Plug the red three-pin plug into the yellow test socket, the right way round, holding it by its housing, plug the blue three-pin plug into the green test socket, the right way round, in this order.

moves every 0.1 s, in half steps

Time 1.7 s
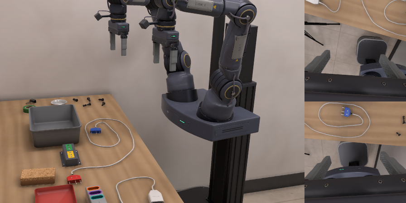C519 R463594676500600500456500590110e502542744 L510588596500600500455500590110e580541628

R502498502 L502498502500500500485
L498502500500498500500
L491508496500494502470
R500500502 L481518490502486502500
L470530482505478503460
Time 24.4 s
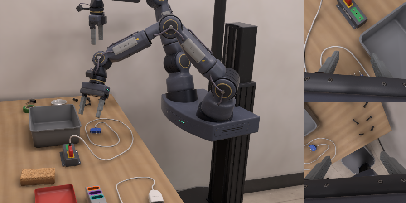C519 R435594732500600500517500599110e506542763 L437651635482587455408501539070e517563664

L510530565493464504500
L512532565494464501500
L512534557494464501500
L510536549494464501500
L508534539494468501500
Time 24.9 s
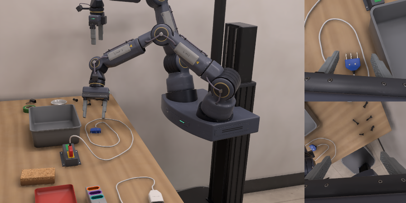C519 R435594732500600500517500599110e506542763 L439661652498584445400500504070e511576681

L506530529494474501500
L504520520496482501500
L504514511498488500500
L505506503500494500500
hold
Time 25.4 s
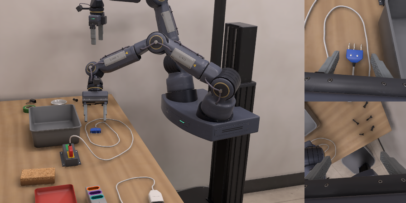C519 R435594732500600500517500599110e506542763 L440666657507582443401500488070e507584685

hold
hold
hold
L502498498
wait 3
L502502498500500500497
L504508497
L505520495
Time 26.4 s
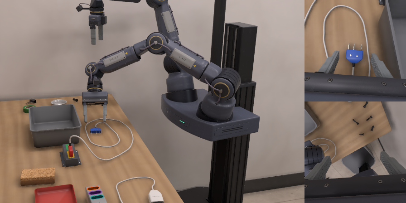C519 R435594732500600500517500599110e506542763 L440667656507582443401500488070e507585684

L505528495
L503530493500500500497
L503528493
L503520495500502500497
L504512497
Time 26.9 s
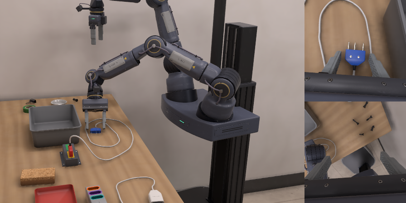C519 R435594732500600500517500599110e506542763 L440675655507582443401500488061e505588684

L502506500500500500497
hold
L502500500502500500497
hold
L502498500500500502497
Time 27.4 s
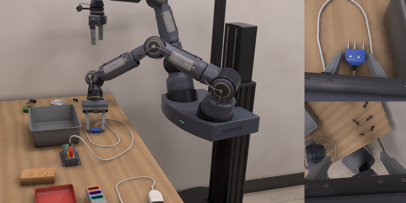C519 R435594732500600500517500599110e506542763 L440676655507582443401501489055e505589684

hold
L504498499500500500497
hold
L502498498500500500497
hold
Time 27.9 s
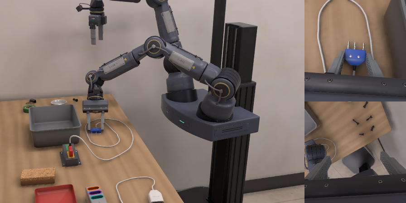C519 R435594732500600500517500599110e506542763 L440676655507582443401500489046e505589684

L502498500500500500497
hold
hold
L502498500500500500497
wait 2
L504494499
L504486497500502502500
L503478495502506502500
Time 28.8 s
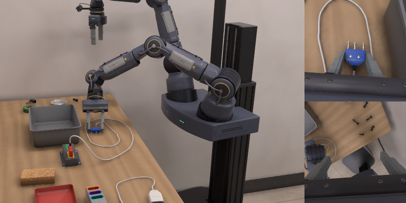C519 R435594732500600500517500599110e506542763 L440675655506582443401500489045e505588684

L506472491504514501500
L508468482508522500500
L513466473510528500500
L515468464510532500500
L517474462510532498500
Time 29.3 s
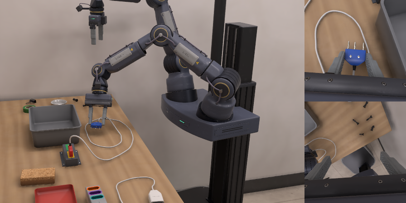C519 R435594732500600500517500599110e506542763 L443667649494586449401500511045e512573678

L520480457512534498500
L521486453512534498500
L522492448511532496500
L523496446511534496500
L525498444511534496500
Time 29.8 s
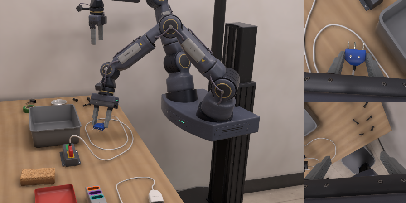C519 R435594732501600500517500599110e506542763 L448664636483591462409501542045e519561662

L525498444511534496500
L523498444511534494500
L523500444509534492500
L523500446509534492500
L523498446509534492500
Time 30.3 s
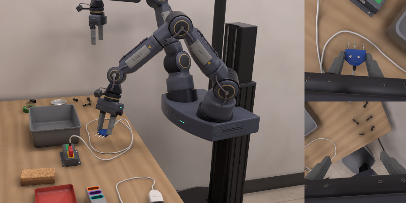C519 R435594732500600500517500599110e506542763 L454664620479595477428501569045e526557639

L520498447509534492500
L509500453509534492500
L496502462506534491500
L482502471506532491500
L465504479506532491500
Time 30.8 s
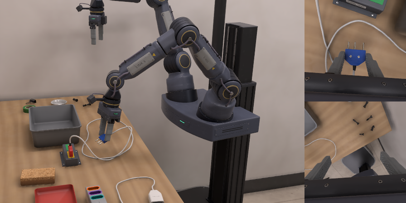C519 R435594731500600500517500599110e506542763 L454664609483598491454500589045e528563623

L456508483504530491500
L450510484503522493500
L448512484501514496500
L452514486500508498500
L465512489
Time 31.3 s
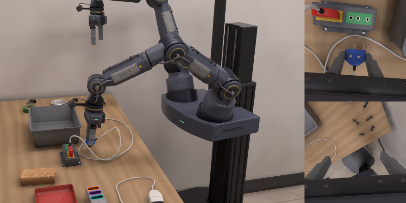C519 R435594731500600500517500599110e506542763 L440668604488599496471500596045e518577619

L480508494
L491506498
hold
hold
L502498500
hold
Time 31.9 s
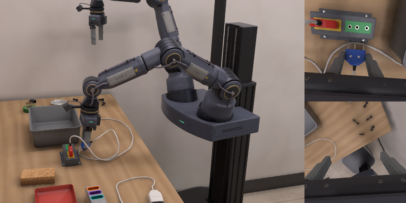C519 R435594731500600500517500599110e506542763 L437669603487599496471500596045e515580619

L500498500
L496498499500502502500
L489496498
L485492495499500504500
L483486495498500509500
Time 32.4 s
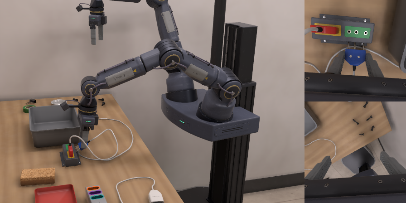C519 R435594731500600500517500599110e506542763 L434668603485599496472500596046e515582619

L480480494496500511500
L476480493497500513500
L476484493497500515500
L478486492495500515500
L478490492495500513500
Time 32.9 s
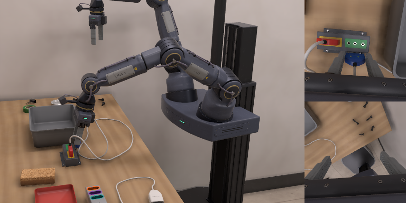C519 R435594731500600500517500599110e506542763 L428664601474596492472500596046e515580619

L480492494496500509500
L489488496499500506500
L496480499
L502466500
L498464498
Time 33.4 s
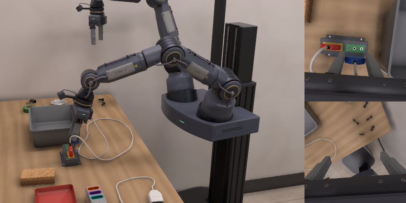C519 R435594731500600500517500599110e506542763 L425659600470595492472500596045e516579620

L485478495
L476494493
L476500493
L483500495
hold
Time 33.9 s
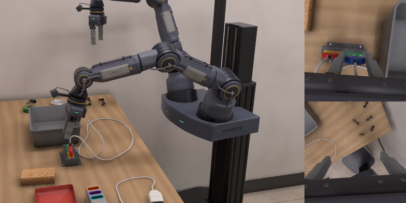C519 R435594731500600500517500599110e506542763 L419657598470595492472500596045e512585621

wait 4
L502498502
hold
L502498502
hold
hold
L502500500500500500490
L504502499498500500490
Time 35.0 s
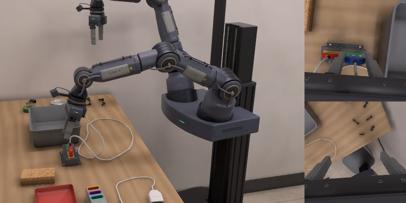C519 R435594731500600500517500599110e506542763 L419658598470595492472500596045e512585621

L504506499498500500490
L502506502
L502508500
L504512499
L504514499
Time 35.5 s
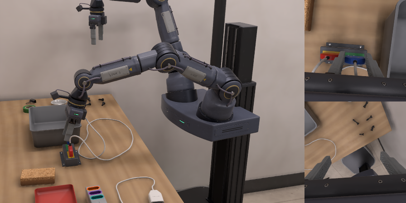C519 R435594731500600500517500599110e506542763 L420660598470595491472500596045e512585621

L502516500
L502518500
L502524500
L502532500
L502530500
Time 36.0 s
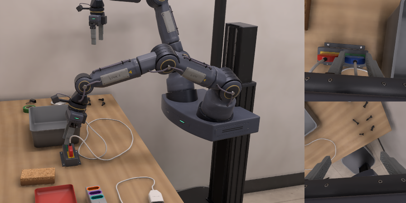C519 R435594732500600500517500599110e506542763 L420663598470595491472500596045e511587621

L504534499
L504536499
L504536499
L504532501502500498500
hold
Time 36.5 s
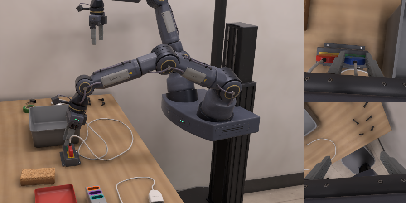C519 R435594732500600500517500599110e506542763 L419665598469595490472500596045e511587620

hold
L504534501502500500500e498516488
L504538501500500500500
L504540501500500500500
L504536501500500500500
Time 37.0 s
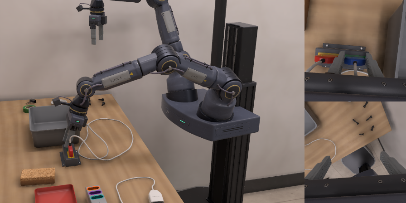C519 R435594732500600500517500599110e506542763 L419666598467594490471500596045e512587619

hold
hold
hold
L504518501502500498500
L504506501500500500500
L504498501
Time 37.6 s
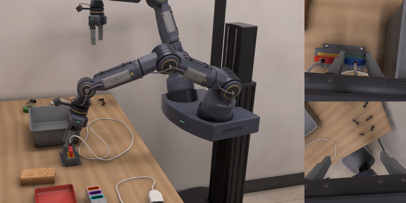C519 R434594731501600500517500599110e506542763 L419667598466593489471500596045e512586619

L502494502
L502492502
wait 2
L502496502500500500510
L502498502500500500506
hold
L504498501
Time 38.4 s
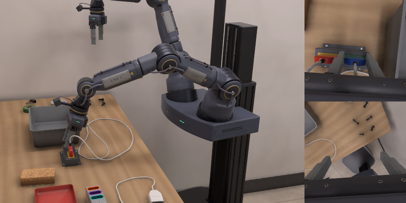C519 R435594731500600500517500599110e506542763 L419666598466593489471500596051e512586619

L506494501
L506490501
L509476502
L513460503
L515440503
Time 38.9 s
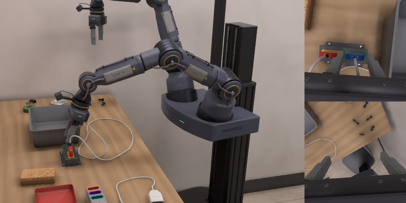C519 R435594731500600500517500599110e506542763 L421660599466593489471500596051e514582619

L517424505500500500529
L515412505
L513406505
L513414503
L513424503
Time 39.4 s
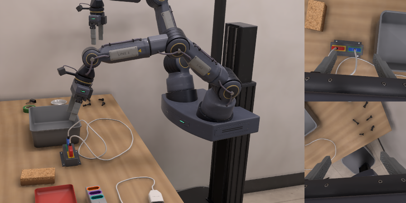C519 R435594731500600500517500599110e506542763 L425636600466593489471500596080e521571621

L509448502
L504466501
L504486501
hold
hold
